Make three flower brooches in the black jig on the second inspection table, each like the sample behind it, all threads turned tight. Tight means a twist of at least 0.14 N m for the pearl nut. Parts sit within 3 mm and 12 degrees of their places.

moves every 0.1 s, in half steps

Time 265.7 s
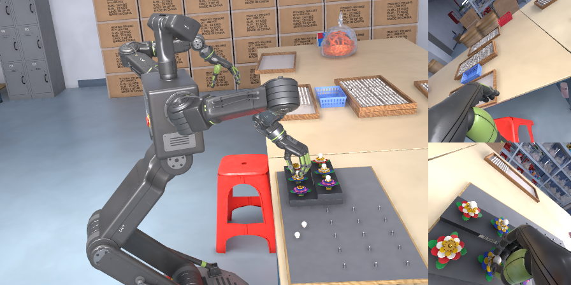C520 R553685660500600499596500472012t515533624i521560625m504559625r488559622l472560609e536600600 L498640810501600499402501480096t515512623i521394624m504394625r487393622l472396602e399597801

Rt500501500i499500500
Rt501505498i500498499m500498499r500496500l500497500
hold
R502498498500506500500t500506498i500497499m501497499r500496500l500496500
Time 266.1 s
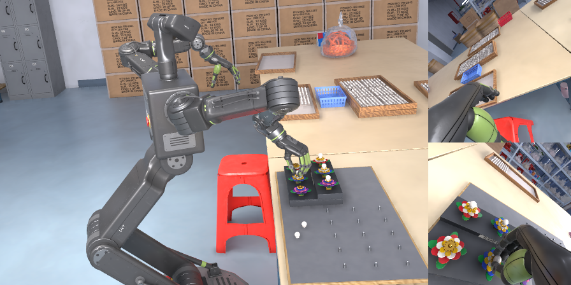C520 R553685660500600499596500471009t516535623i521559625m503559625r488555622l472558609e536600600 L498640810501600499402501480096t515512623i521394624m504394625r487393622l472396602e398597801

R502498498500542500500t500504499
R502498498502580500500
R502500500500596500500
R502500498500600500500t501505499
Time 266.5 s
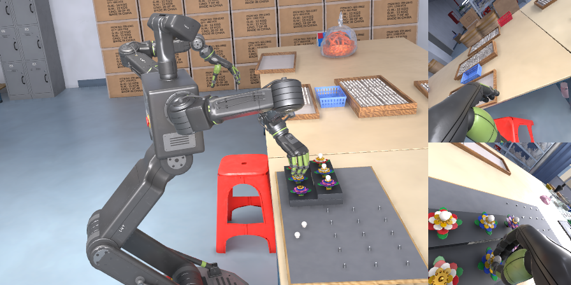C520 R553685660500600500564500423009t514535623i521559624m504559625r488554622l472556609e540603610 L498640810501600499402501480096t515512623i521394624m504394625r487393622l472396602e398597801

R502500498500600500500
R501498496500600500500e509500547
R501498496500600500500
R501498496500598498500
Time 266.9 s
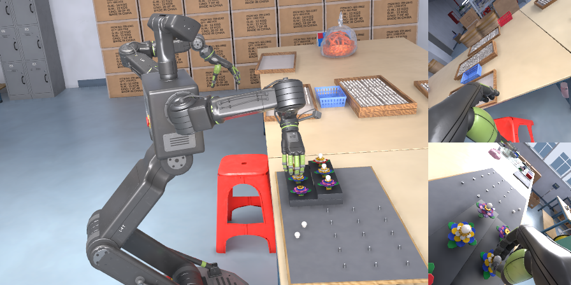C520 R553684660500600500493500400009t514535624i521559624m504559625r488554622l472556609e542605618 L498640810501600499402501480096t515512623i521394624m504394625r487393622l472396602e399597801

R499500496500598500500e503516504
R499500496500598500500
R499500496500600500500
R499500496500600500500
